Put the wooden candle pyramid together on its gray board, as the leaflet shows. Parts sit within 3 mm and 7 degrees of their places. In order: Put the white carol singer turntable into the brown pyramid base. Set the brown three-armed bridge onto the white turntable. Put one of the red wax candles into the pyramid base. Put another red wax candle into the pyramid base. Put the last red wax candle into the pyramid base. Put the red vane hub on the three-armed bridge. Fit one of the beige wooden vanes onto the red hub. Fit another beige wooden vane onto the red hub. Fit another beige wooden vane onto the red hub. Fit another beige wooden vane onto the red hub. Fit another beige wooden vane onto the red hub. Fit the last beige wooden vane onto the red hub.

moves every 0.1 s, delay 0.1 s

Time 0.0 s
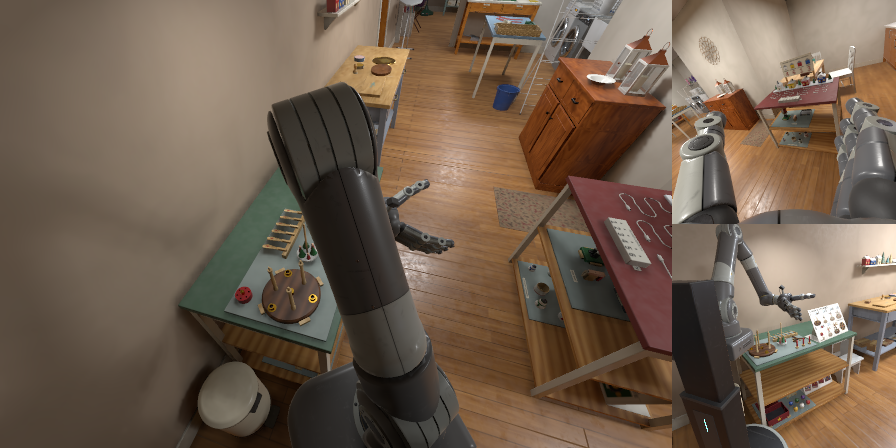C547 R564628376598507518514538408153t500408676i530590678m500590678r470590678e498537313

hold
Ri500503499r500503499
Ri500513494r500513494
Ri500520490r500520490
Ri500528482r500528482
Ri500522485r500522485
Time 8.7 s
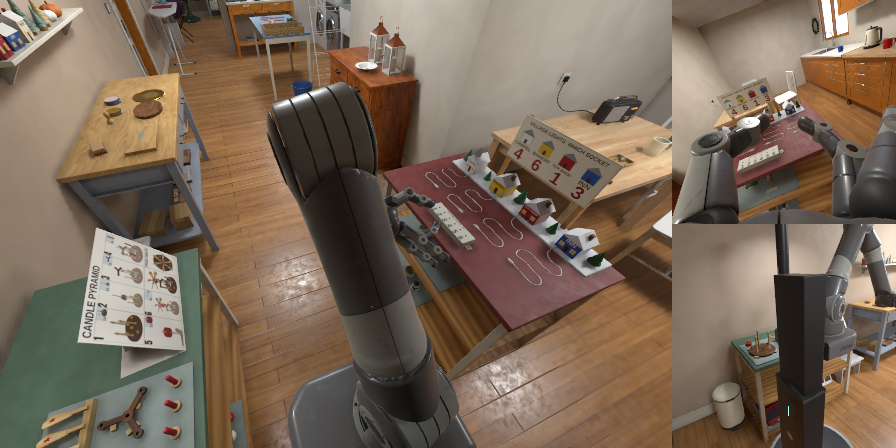C547 R564627376598507518514538408038t500469676i530625657m500529678r470625657e497537313

R503500498 B503501505
B500501508
R500500500 B499501515
B500501523
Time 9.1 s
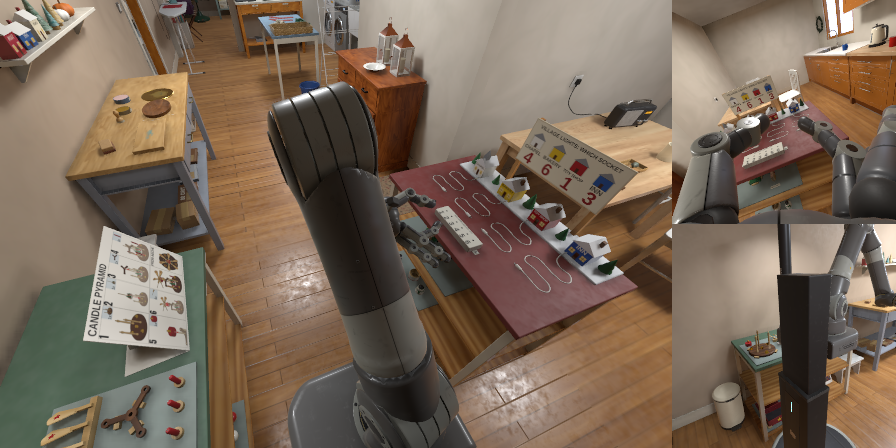C547 R564627375598507518514538408038t500469676i530625657m500529678r470625657e497537313

B500501530
R499500500 B500501536
B500501542
B500501549
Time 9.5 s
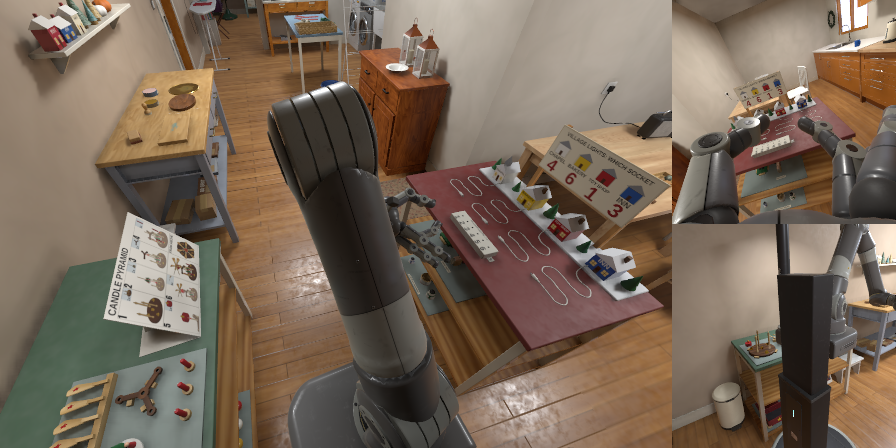C547 R564627376598507518514538408038t500469676i530625657m500529678r470625657e498537313

B499501554
B499501559
B500501565
R499500500 B500501569
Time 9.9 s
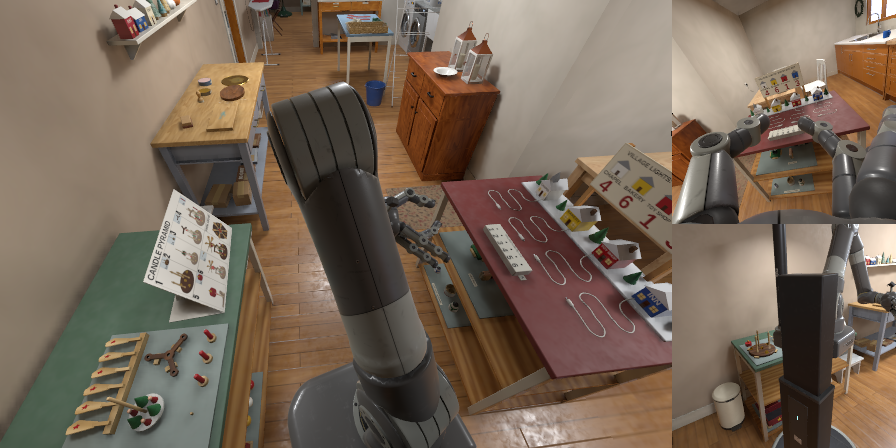C547 R564627376598507518514538408038t500469676i530625657m500529678r470625657e497537313

B499501572
B499501575
B499501578
B499501580
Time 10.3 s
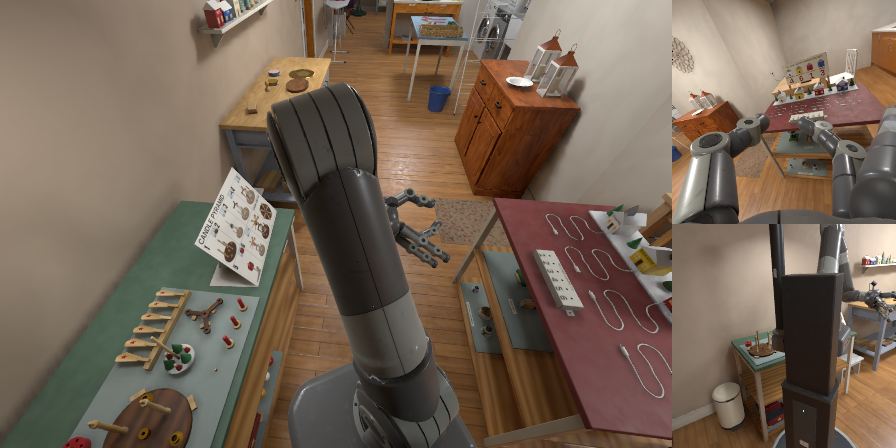C547 R564627376598507518514538408038t500469676i530625657m500529678r470625657e497537313

B500501582
R500499500 B500501582
B499501581
B498501580
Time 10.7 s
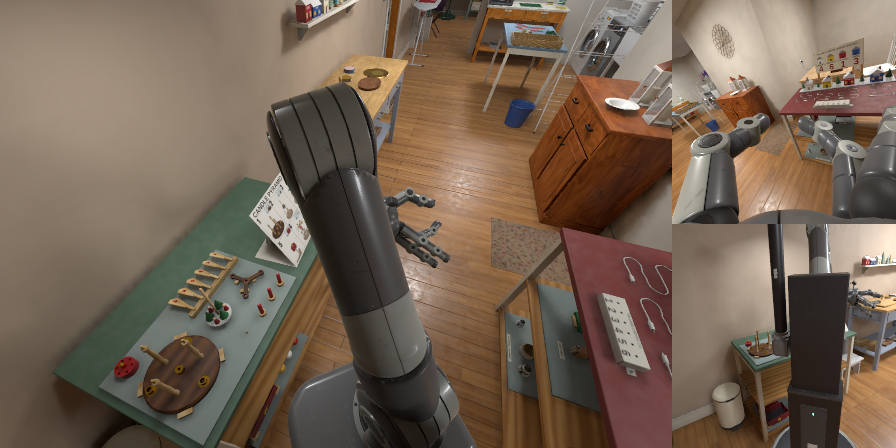C547 R564627376598507518514538408038t500469676i530625657m500529678r470625657e498537313

B499502579
B499502578
B499502574
B499502570
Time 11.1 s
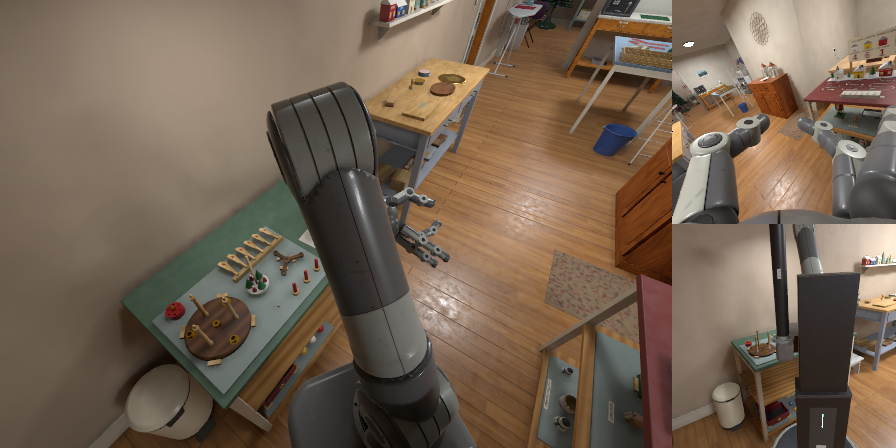C547 R564627376598507518514538408038t500469676i530625657m500529678r470625657e496537312

B499502566
B498502561
B498502556
R501500499 B499502551
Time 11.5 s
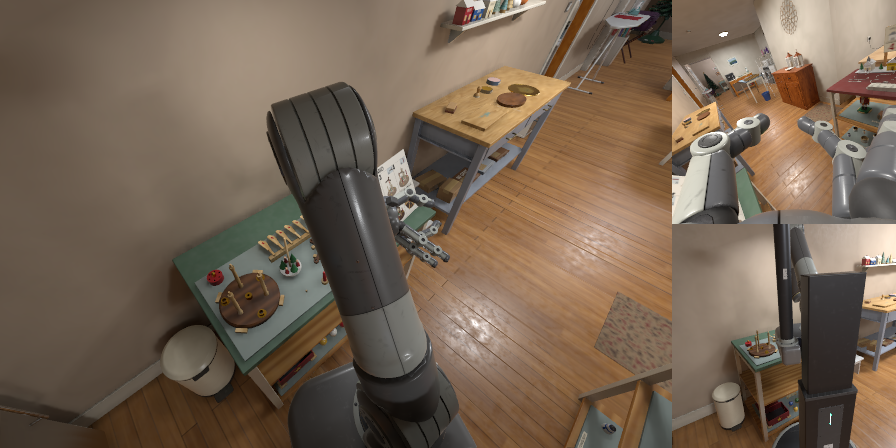C547 R564627376598507518514538408038t500469676i530625657m500529678r470625657e498537313

B499502544
B498502537
B498502531
B498502525
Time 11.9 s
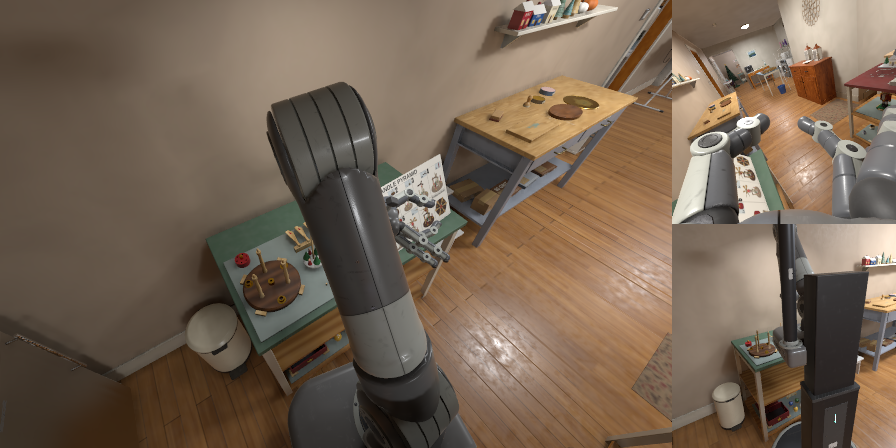C547 R564627375598507518514538408038t500469676i530625657m500529678r470625657e498537313

R501500500 B499502517
B499502509
hold
R501500500
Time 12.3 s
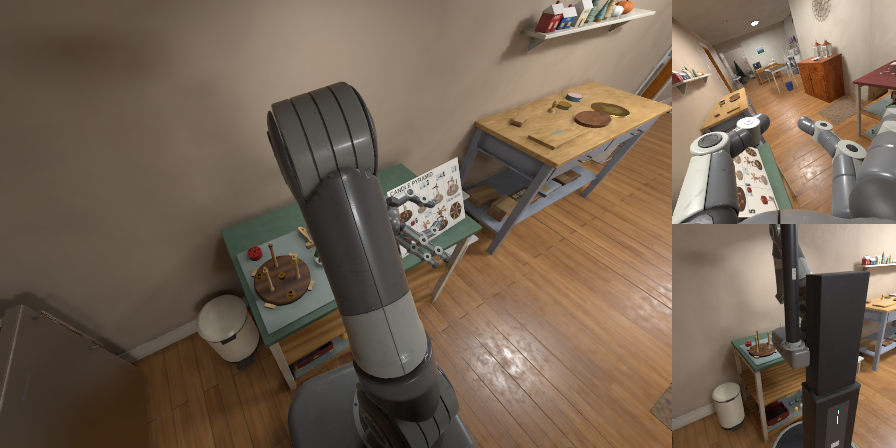C547 R564627375598507518514538408038t500469676i530625657m500529678r470625657e498537313

hold
hold
B500500500
hold
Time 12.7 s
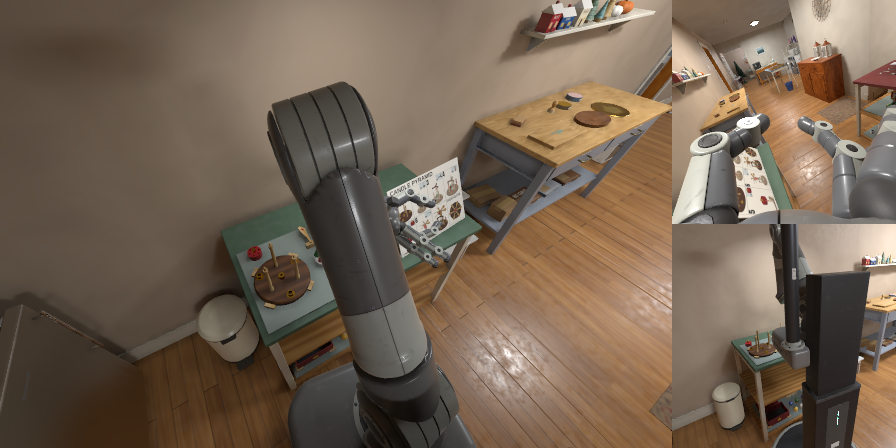C547 R564627376598507518514538408038t500469676i530625657m500529678r470625657e498537313

R501501499500501500500
R502502497501502501500
R503503495502502502500
R503504494502503502500e498501500
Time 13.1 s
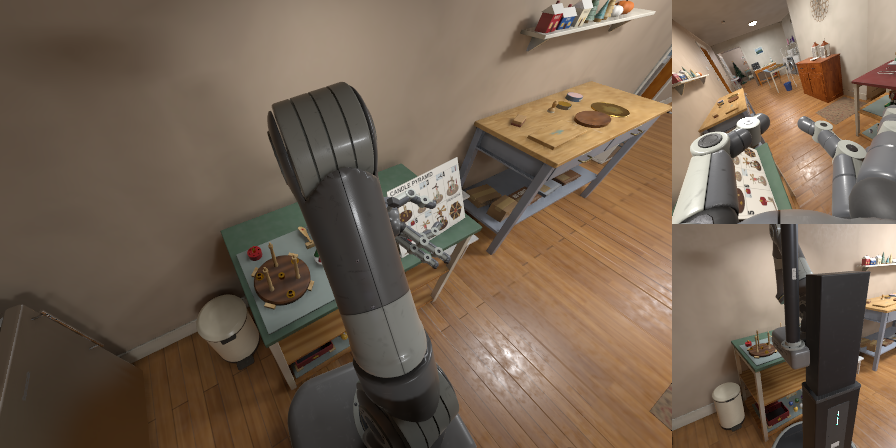C547 R565628375598507516512538408038t500469676i530625657m500529678r470625657e498537313

R504505493502505502500e495502501
R504506491502506503500e496502501
R505508489503506503500e497502501
R506508488504507504500e498502502
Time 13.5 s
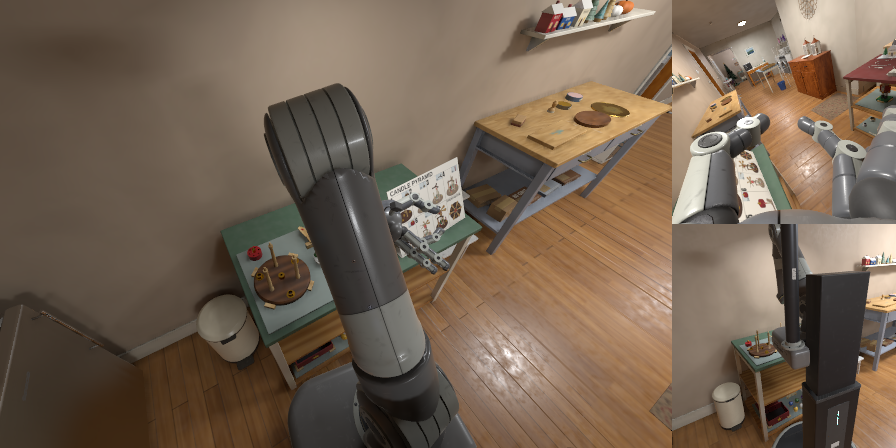C547 R567630371599510510505542409038t500469676i530625657m500529678r470625657e497538314

R505509487505508504500e497502502
R505510485506509504500e496502502
R505512484506510505500e496503502
R504512483507511505500e496503502
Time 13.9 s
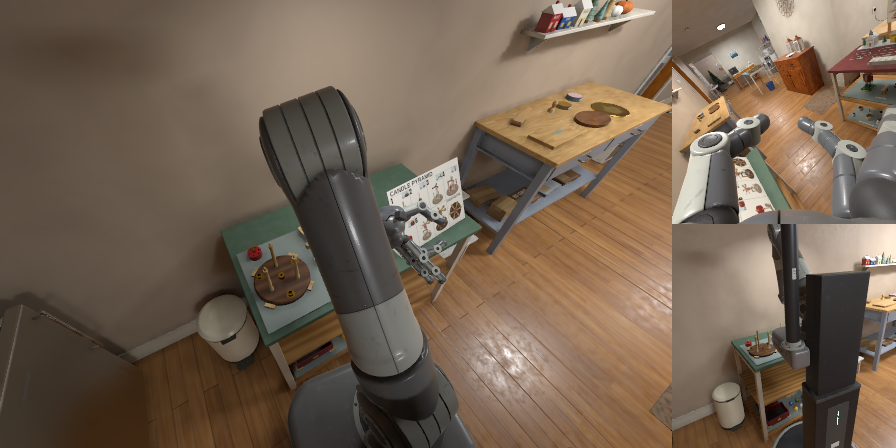C547 R569634365599515499492549413038t500469676i530625657m500529678r470625657e495539315

R503512483508511505500e496503502
R502513482509512505500e495503502
R501515482509513506500e495504502
R500515483510514506500e495504502
